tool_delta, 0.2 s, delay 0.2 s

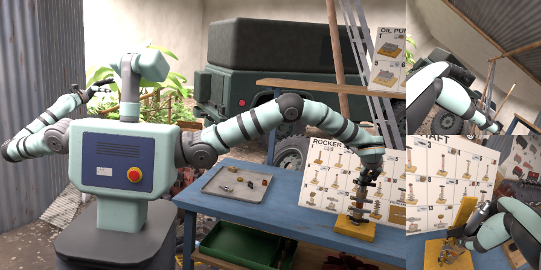R 592 439 1112, -15 93 34, 93 1 37, 12, tips 13 21 104, 13 53 105, 6 38 53. L -409 203 1545, 99 -15 7, 12 37 -92, 81, tips 13 10 103, 18 -89 104, 3 -89 105. Base. Camera 633, 1 26 97, 100 -5 0

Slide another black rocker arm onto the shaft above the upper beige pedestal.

R491500523500500500488t502515496i502485495m500500500 L500500500500500500500 B500500500
